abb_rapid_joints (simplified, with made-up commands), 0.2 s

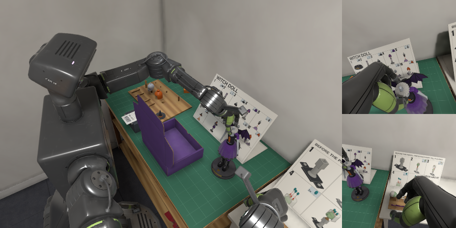R joints 50 83 -33 107 99 -62 31, 463 -343 344, 1 48 -88, 100 0 1, 17, tips 15 24 124, 16 69 126, 6 43 75, -10 40 66, -21 39 60. L joints 99 6 -96 79 60 -85 112, 590 -34 286, 13 -20 -97, -84 -54 -1, 20, tips 15 -23 124, 16 -70 125, 7 -45 63, -11 -42 56, -22 -42 51. Torso joints 459. Base. Camera 142 -552 954, 24 70 -68, 94 -33 -1
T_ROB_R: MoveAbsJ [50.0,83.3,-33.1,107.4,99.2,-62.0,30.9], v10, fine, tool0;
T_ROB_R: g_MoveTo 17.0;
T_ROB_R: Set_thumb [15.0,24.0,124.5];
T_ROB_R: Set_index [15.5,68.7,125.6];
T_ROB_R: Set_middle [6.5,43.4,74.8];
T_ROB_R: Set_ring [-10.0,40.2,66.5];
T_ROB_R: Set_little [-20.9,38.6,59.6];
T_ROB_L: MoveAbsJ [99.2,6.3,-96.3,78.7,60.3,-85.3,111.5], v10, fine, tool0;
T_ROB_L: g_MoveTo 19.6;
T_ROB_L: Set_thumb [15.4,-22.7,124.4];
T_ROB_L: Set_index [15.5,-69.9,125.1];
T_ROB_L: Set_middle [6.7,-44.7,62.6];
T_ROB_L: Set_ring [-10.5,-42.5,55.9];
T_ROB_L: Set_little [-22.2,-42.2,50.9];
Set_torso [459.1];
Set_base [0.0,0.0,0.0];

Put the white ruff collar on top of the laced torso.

T_ROB_R: g_MoveTo 16.6;
T_ROB_R: Set_thumb [15.4,24.6,124.8];
T_ROB_R: Set_index [15.4,68.9,125.6];
T_ROB_R: Set_middle [6.4,43.3,75.0];
T_ROB_R: Set_ring [-10.0,40.3,66.8];
T_ROB_R: Set_little [-20.6,38.6,59.5];
T_ROB_L: g_MoveTo 4.6;
T_ROB_L: Set_thumb [16.4,-25.2,123.9];
T_ROB_L: Set_index [15.5,-67.4,124.5];
T_ROB_L: Set_ring [-10.7,-42.7,55.8];
T_ROB_L: Set_little [-21.8,-42.2,50.7];
Set_base [-0.1,0.2,0.0];
